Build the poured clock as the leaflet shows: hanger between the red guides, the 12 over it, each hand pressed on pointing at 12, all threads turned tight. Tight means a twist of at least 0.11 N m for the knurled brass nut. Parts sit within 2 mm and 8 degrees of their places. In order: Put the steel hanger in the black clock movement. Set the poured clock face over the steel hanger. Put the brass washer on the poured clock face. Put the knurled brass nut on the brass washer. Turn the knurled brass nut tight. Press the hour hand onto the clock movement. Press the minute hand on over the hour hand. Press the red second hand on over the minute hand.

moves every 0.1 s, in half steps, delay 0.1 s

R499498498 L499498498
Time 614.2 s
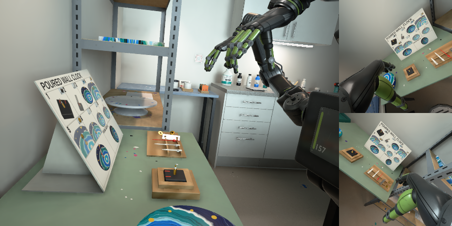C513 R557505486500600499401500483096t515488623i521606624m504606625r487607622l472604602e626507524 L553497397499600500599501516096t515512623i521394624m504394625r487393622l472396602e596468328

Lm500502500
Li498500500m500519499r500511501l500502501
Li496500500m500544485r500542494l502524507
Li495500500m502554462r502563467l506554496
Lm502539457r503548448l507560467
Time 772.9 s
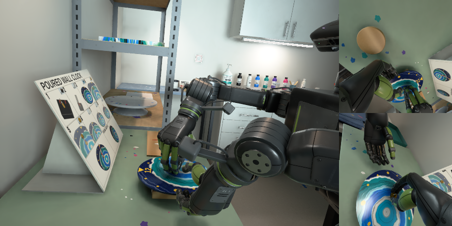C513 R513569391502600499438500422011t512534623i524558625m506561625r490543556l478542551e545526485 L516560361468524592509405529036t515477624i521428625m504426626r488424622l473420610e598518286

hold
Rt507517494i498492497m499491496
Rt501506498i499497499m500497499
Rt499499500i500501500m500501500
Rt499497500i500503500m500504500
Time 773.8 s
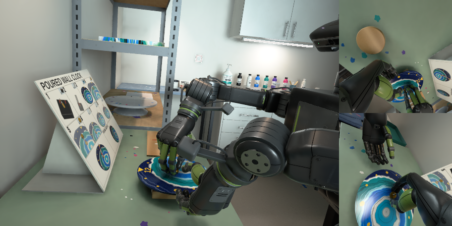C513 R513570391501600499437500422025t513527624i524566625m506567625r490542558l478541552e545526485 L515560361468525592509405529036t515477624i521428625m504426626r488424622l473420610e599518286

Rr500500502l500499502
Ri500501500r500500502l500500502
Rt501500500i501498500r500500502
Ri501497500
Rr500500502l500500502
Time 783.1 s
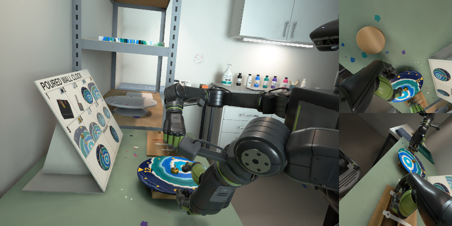C513 R517580442501600499506499400002t518534607i519556608m506544563r490541557l479541552e563540520 L515560362468525592509405529036t515477624i521428625m504426626r488424622l473420610e599517286

R502490501m500501499r500502499
R500474500
R500462500
R502462501
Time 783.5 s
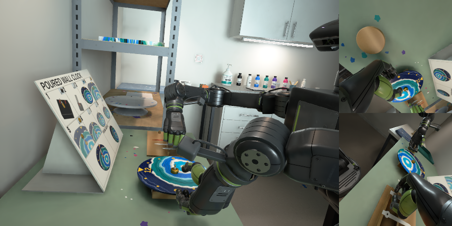C513 R517577442501600499506499400002t517534607i518556608m506545562r490543556l478541551e563538519 L515560362468525592509405529036t515477624i521428625m504426626r488424622l473420610e599517286

R504470501
R502480499
hold
hold
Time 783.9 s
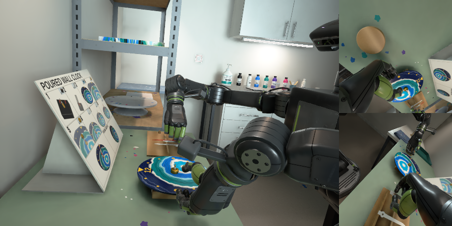C513 R517572442501600499506499400002t517534607i518556608m506545562r490543556l478541551e562537519 L516560362468525592509405529036t515477624i521428625m504426626r488424622l473420610e599517286

hold
R502498501
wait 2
R501492489
R499484475
R496472453500502500500
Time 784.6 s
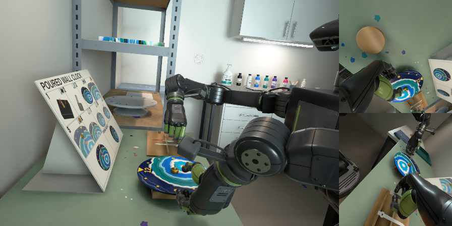C513 R517571440501600499506499400002t517534607i518556608m506545562r490543556l478541551e561536517 L515560362468525591509405529036t515477624i521428625m504426626r488424622l473420610e599517286

R495464435e466478456
R493464414500502500500e457472440
R491472402
R493482395500502500500
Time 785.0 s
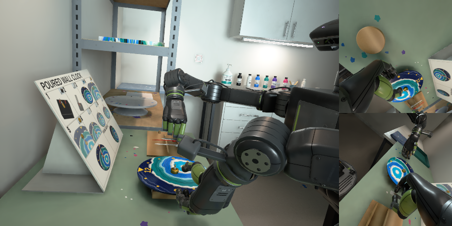C513 R515565425502600499505499400002t517534606i518556608m506545562r490543556l478541551e552532505 L515560362468525591509405529036t515477624i521428625m504426626r488424622l473420610e599518286

R491488394500504500500
R490498399
R492504406e476494422
R496508424498502501500e482496432
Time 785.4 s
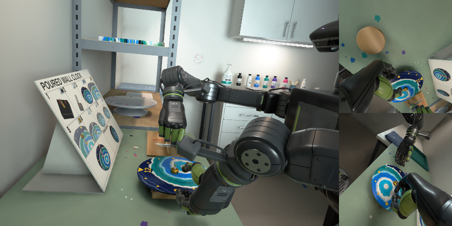C513 R513563402503600500503500400002t517534606i518556608m506545562r490543556l478541551e545530487 L515560361468525591509405529036t515477624i521428625m504426626r488424622l473420610e599518286

R497510442e489500449
R498510467
R499508484
hold
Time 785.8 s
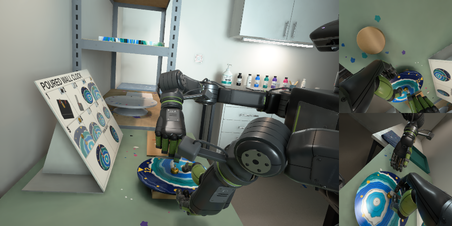C513 R512565391503600499503499400002t517534606i518556608m506545562r490543556l478541551e544530479 L515560361468525592509405529036t515477624i521428625m504426626r488424622l473420610e599518286

hold
hold
hold
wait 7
R501500502500502500500
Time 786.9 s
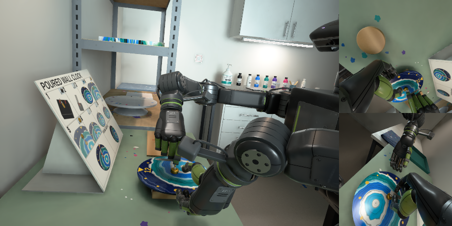C513 R512566391503600499503499400002t517534606i518556608m506545562r490543556l478541551e544530479 L515560361468524592509405529036t515477624i521428625m504426626r488424622l473420610e599518286

R501504502
R501510502501502502500
R501514502
R503514503
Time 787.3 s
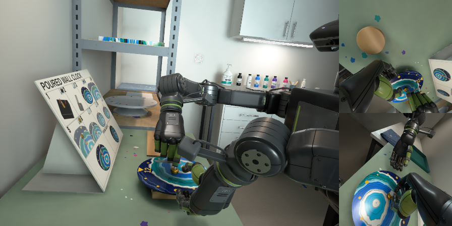C513 R511568390502600499501499400002t517534606i518556608m506545562r490543556l478541551e544531480 L515560361468524592509405529036t515477624i521428625m504426626r488424622l473420610e599518286

R503512503
R501508502
R501506502
R501506502
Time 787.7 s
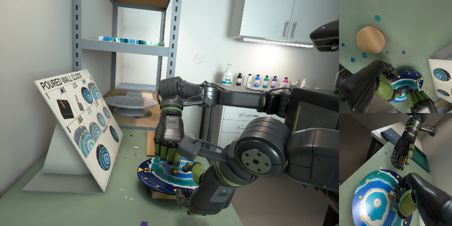C513 R512570390502600499501499400002t517534606i518556608m506545562r490543556l478541551e544532480 L516560361468524592509405529036t515477624i521428625m504426626r488424622l473420610e599518286

hold
hold
hold
R503502503
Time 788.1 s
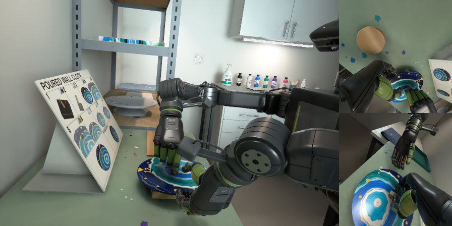C513 R511571390502600499501499400002t517534606i518556608m506545562r490543556l478541551e544532480 L515560361468525592509405529036t515477624i521428625m504426626r488424622l473420610e599518286

R503506503
R501512502
R501518502
R501520502
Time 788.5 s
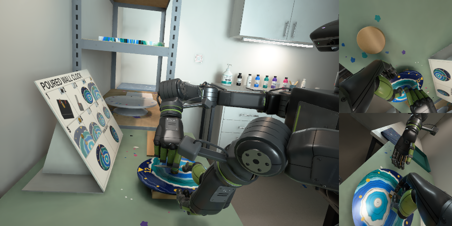C513 R511571391502600499501499400002t517534606i519557608m506545562r490543556l478541551e544533480 L516560362468525592509405529036t515477624i521428625m504426626r488424622l473420610e599518286

R501522502
R501518504
R501514504
R501506504
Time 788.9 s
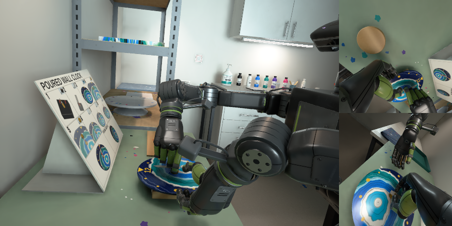C513 R511571390502600499501499400002t518534606i519557607m506545562r490543556l478541551e544533480 L516560361468524592509405529036t515477624i521428625m504426626r488424622l473420610e598518286

R503496503
R503492503
R503488503
hold
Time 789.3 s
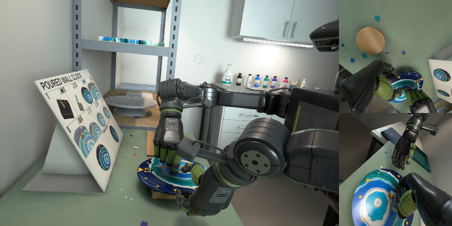C513 R511571391502600500501500400002t517534607i519556608m506545562r490543556l478541551e544533480 L515560361468525592509405529036t515477624i521428625m504426626r488424622l473420610e599518286

hold
hold
hold
R501496502
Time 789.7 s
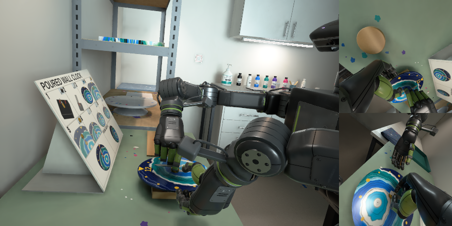C513 R512570391502600499501499400002t517534607i519556608m506545562r490543556l478541551e544533480 L515560361468525592509405529036t515477624i521428625m504426626r488424622l473420610e599518286

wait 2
Rt501506497i501494497
R502500501t500502499i500498499
R502502501t500499500i500501500
Rt500497500i500503500
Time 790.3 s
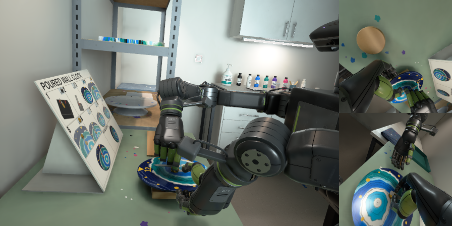C513 R512570391502600499501499400002t517534607i519556608m506545562r490543556l478541551e544533480 L515560361468524592509405529036t515477624i521428625m504426626r488424622l473420610e599518286

R501500504t500494500i499505500
Ri499508500m500499505r500498503l500499502
Rt500498500m500498507r500497504l500498505
Rm500498507r500500505l500499504
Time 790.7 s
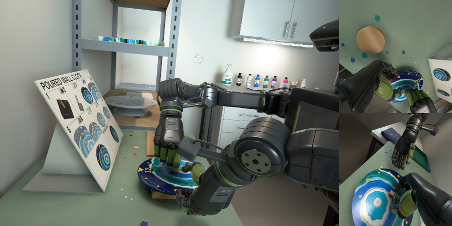C513 R511571391502600499501499400011t517528607i518563608m506544565r490542558l478541553e544533480 L515560361468525592509405529036t515477624i521428625m504426626r488424622l473420610e599518286

R502496501m500500506r500499503
R502490501m500500505r500500502l501500502
R503484503r500500502
R502476514r500500502l500500502e500484508
